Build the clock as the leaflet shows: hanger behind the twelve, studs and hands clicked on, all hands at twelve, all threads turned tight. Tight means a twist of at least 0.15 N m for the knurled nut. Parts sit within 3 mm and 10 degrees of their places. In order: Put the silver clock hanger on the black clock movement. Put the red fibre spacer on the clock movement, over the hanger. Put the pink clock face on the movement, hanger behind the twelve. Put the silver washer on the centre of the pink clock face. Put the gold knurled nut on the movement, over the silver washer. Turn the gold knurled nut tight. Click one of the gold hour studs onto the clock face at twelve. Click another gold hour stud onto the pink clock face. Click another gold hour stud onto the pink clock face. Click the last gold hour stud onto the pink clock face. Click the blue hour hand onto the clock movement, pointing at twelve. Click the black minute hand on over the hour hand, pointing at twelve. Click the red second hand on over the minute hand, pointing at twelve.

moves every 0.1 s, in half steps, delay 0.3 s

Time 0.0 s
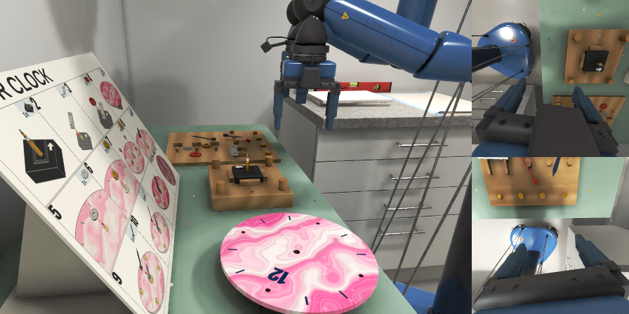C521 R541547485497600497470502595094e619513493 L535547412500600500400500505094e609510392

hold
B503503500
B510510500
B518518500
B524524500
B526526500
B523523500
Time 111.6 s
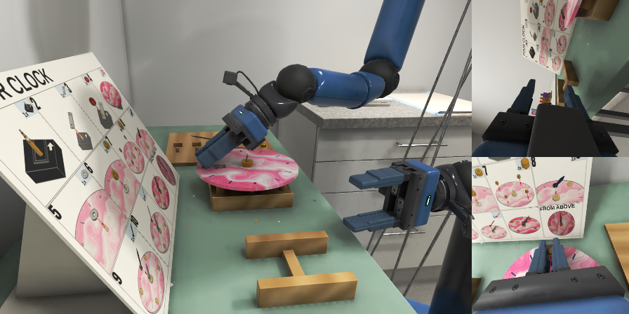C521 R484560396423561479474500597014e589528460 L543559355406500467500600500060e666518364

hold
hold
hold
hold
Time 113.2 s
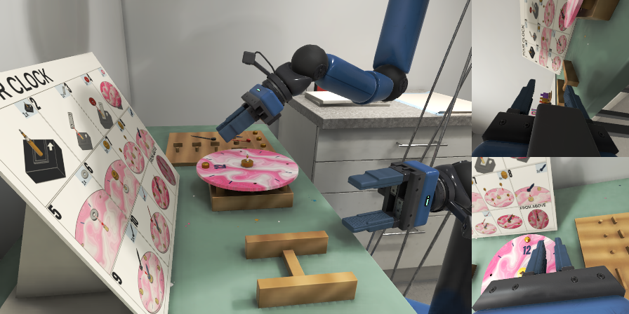C521 R495553417423562483479500598021e601532472 L543559355406500467500600500060e666518364

R546518592501512502500
R545520591501510502500
R543524585500508500500
R542528579502508499500
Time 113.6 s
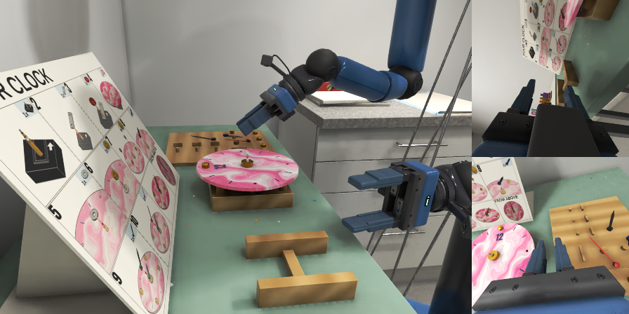C521 R505556437422562489487501599021e617533483 L543559355406500467500600500060e666518364

R534530564
R524532547500504500500
R513528528
R507522513
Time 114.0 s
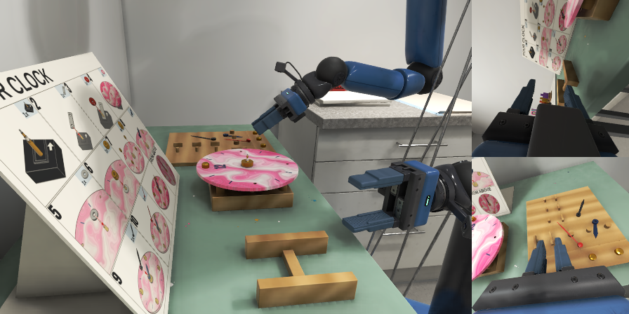C521 R515561456422562494493500600021e633530489 L543559355406500467500600500060e666518364

R502510506
R500504503
hold
hold
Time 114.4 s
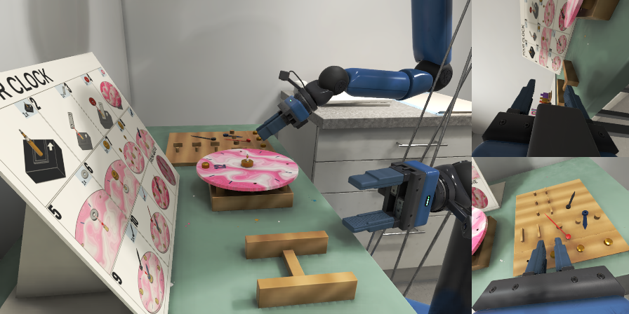C521 R517566461421562495494501600021e639528488 L543559355406500467500600500060e666518364

hold
R499484496502500499480
R495468489500500497500
R482464468500498490500
R470466445502496482500
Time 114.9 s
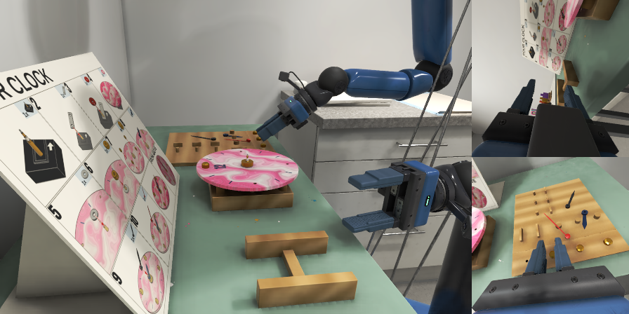C521 R517567462421562495494500600021e639528488 L543559355406500467500600500060e666518364

R463472428501496474500
R462480419502494469500
R463488421503494466500
R465492424504494465500
